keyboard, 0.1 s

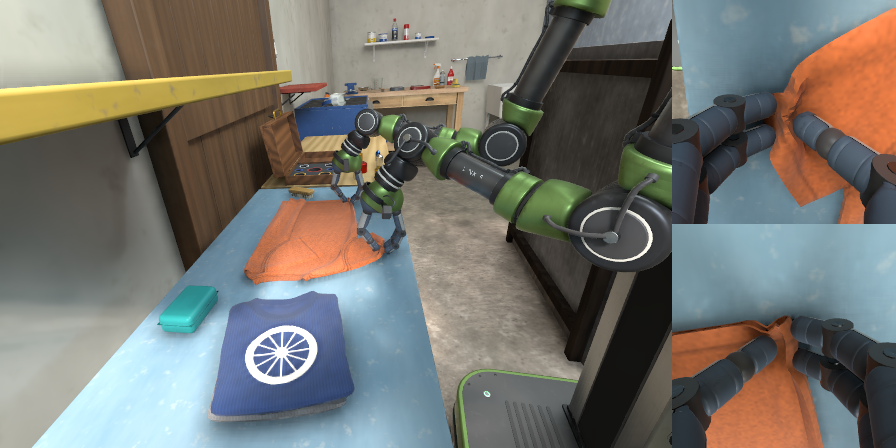R 16 373 966, 0 100 0, 100 0 -9, 8, tips 0 -13 145, 12 13 146, -12 12 147. L 81 372 655, 0 100 0, -100 0 9, 10, tips 0 15 145, 12 -13 146, -12 -12 147. Base. Camera 389, -3 43 90, 100 6 0

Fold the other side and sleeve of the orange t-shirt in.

R> a1 x8 thumb 0 1 0 index 0 -2 0 middle 0 -1 0 L> a1 x7 index 0 1 0 middle 0 1 0
